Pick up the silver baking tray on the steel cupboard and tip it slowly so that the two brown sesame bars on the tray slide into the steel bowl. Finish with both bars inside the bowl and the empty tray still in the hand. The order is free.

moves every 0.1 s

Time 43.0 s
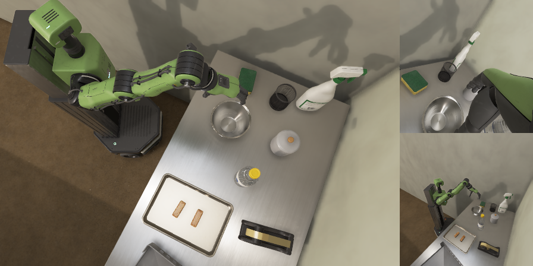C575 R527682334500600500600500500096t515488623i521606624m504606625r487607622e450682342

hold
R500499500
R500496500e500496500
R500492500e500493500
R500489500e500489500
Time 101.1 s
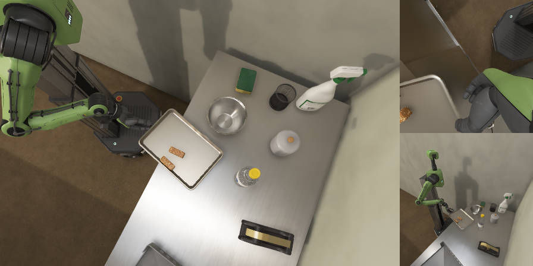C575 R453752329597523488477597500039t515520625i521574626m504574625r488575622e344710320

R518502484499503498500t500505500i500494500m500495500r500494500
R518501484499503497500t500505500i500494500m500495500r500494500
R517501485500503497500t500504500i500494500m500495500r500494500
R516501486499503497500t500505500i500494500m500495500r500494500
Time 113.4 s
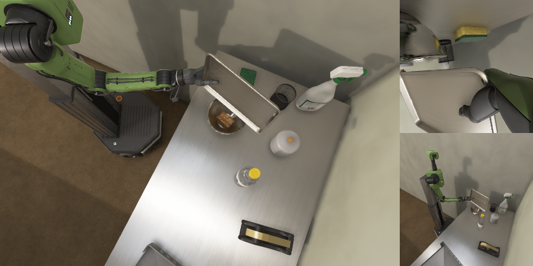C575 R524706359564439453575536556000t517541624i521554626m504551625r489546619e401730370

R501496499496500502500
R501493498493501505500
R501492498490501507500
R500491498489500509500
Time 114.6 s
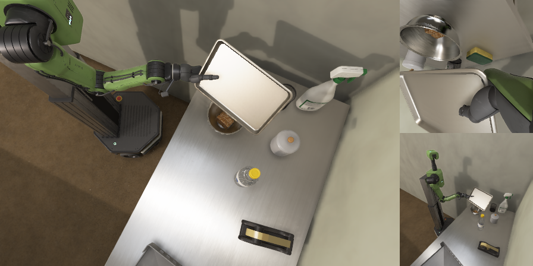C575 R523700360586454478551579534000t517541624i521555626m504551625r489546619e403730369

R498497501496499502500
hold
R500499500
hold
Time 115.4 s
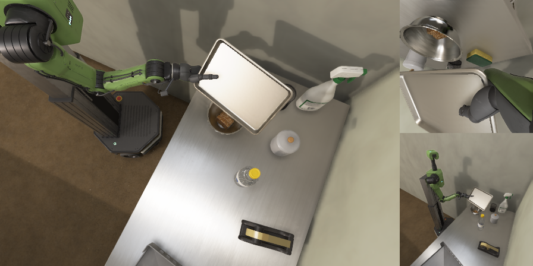C575 R522699360587455479550580533000t517541624i521555626m504551625r489546619e403730369

hold
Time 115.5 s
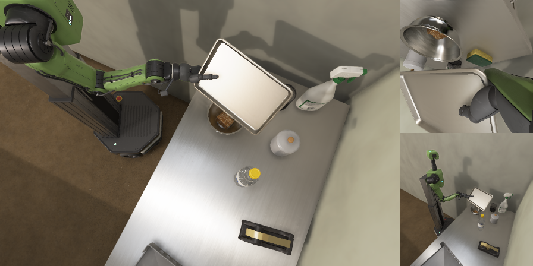C575 R522699360587455479550580533000t517541624i521555626m504551625r489546619e403730369

hold
Rr501494496
hold
hold
hold
Rr500495497
hold
hold
hold
hold
Rr501494496
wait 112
Ri497467481m501496498
done
